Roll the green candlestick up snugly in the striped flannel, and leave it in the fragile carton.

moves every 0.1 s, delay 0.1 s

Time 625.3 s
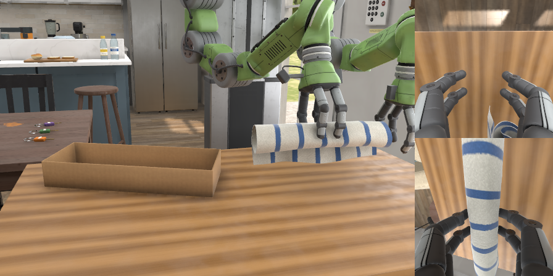C516 R558552447506595470483531594045t518470646i518531646m482530646r482470646e518527523 L614563467500600500522500402064t518540646i518460647m482460647r482540646e599518541

R442499503500505501500
R442500504500505501500
R443500504500505501500
R444500504500506501500
R444500504500506501500
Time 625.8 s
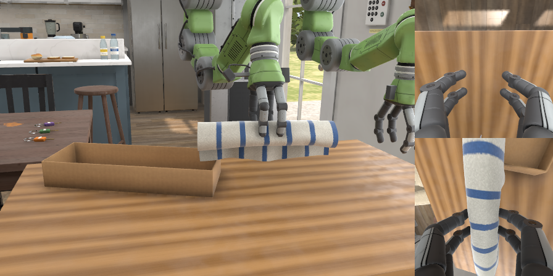C516 R529552448504595469491531595045t518470646i518531646m482530646r482470646e506530530 L613563467500600500522500402064t518540646i518460647m482460647r482540646e599518541

R444500504500506500500i500473492
R444500504500506500500
R443500504500506501500
R444500504500505501500
R444499504500505501500
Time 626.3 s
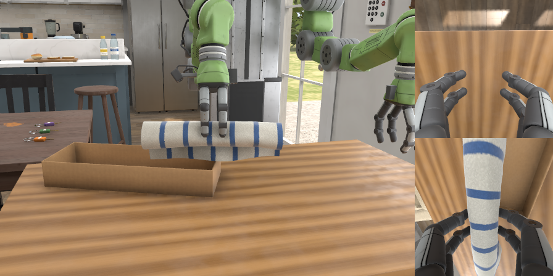C516 R501552450501595469501531595045t518470646i518531646m482530646r482470646e497531536 L613563467500600500522500402064t518540646i518460647m482460647r482540646e599518541

R445499504500505501500
R445499504500506501500
R445499504500506501500
R447500504500505501500
R452499504500504501500
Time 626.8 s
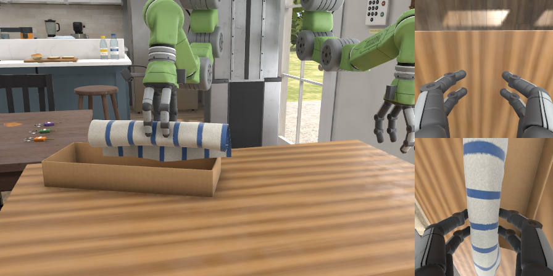C516 R472553451498595469509531595045t518470646i518531646m482530646r482470646e491531536 L613563467500600500522500402064t518540646i518460647m482460647r482540646e599518541

R461498504500504501500
R471498503500504501500
R484499502500503501500
Rm500474492
hold
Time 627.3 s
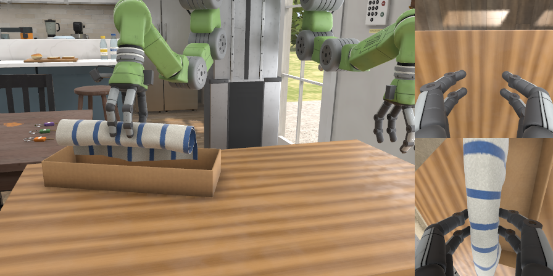C516 R456553452496595470514531594045t518470646i518531646m482530646r482470646e486530534 L613563467500600500522500402064t518540646i518460647m482460647r482540646e599518541

hold
hold
hold
R501497502 L501499501
R502496502
hold
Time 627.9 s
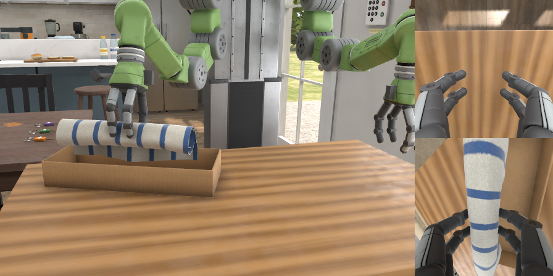C516 R456553452495595470515531594045t518470646i518531646m482530646r482470646e486530534 L613563467500600500522500402064t518540646i518460647m482460647r482540646e599518541

hold
hold
hold
R500512502e502504505
R501526503e504510510
R501533504
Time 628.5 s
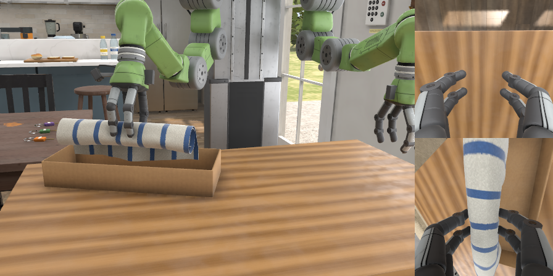C516 R457554452495595469514531594045t518470646i518531646m482530646r482470646e486530534 L613563467500600500522500402064t518540646i518460647m482460647r482540646e599518541

R501530504 L501499502
R501526506
R502523508
R501517509
R501514509
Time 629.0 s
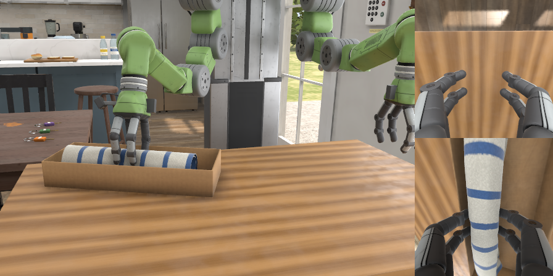C516 R457570454496595470514531594045t518470646i518531646m482530646r482470646e489537540 L614563467500600500522500402064t518540646i518460647m482460647r482540646e599518541

R501509507
R502508506
R501507505t500512497i500481495m500482495r500519495
Rt500504499i500493499m500493499r500507499
Rt500492500i500507500m500507500r500493500
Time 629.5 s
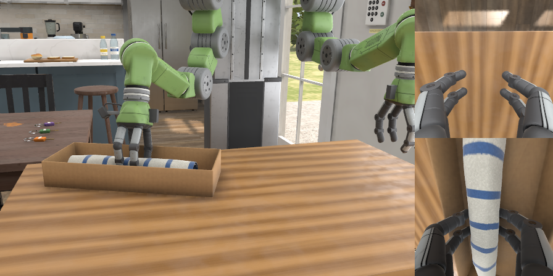C516 R458575457495595469514531594045t518470646i518531646m482530646r482470646e490539544 L614563467500600500522500402064t518540646i518460647m482460647r482540646e599518541

Rt500491500i500509500m500510500r500491500
Rt500490500i500510500m500511500r500490500
Rt500496500i500505500m500506500r500494500
Rm500501500r500498500
R500497501t500501500
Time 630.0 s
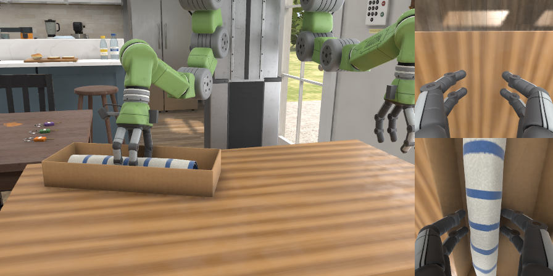C516 R458576457495595470515531594063t518460646i518539646m482540646r482461647e490539544 L614563467500600500522500402064t518540646i518460647m482460647r482540646e599518541

R501488502r500501500
R501477503
R501466504
R501460505
R501459508
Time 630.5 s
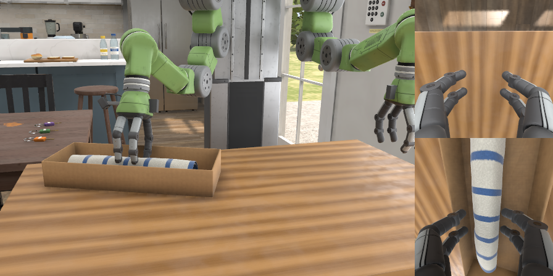C516 R458568458495595469514531594063t518461646i518539646m482539646r482461647e490537543 L614563467500600500522500402064t518540646i518460647m482460647r482540646e599518541

R501462511
R502470513
R502477511
R501487507
hold
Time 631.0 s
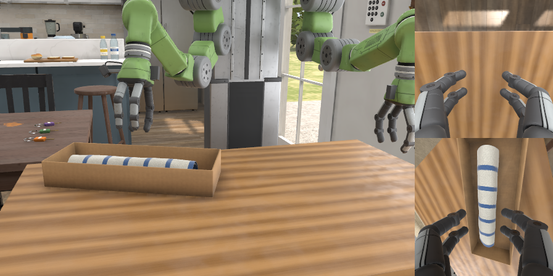C516 R459551463495595469515531594063t518461646i518539646m482539646r482461647e489530543 L614563467500600500522500402064t518540646i518460647m482460647r482540646e599518541

hold
hold
hold
hold
hold
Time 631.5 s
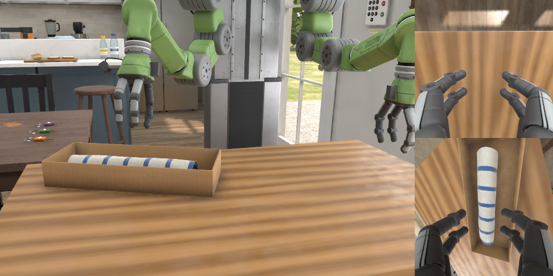C516 R458550463495595470515531594063t518461646i518539646m482539646r482461647e489529543 L614563467500600500522500402064t518540646i518460647m482460647r482540646e599518541

hold
hold
hold
hold
hold
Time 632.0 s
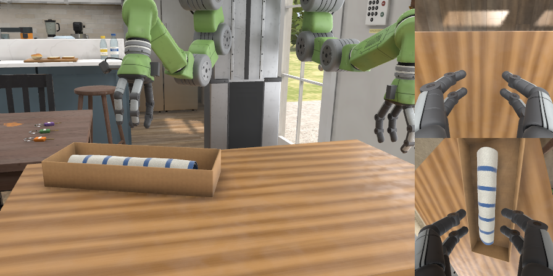C516 R458550463495595470515531594063t518461646i518539646m482539646r482461647e489529543 L614563467500600500522500402064t518540646i518460647m482460647r482540646e599518541

done
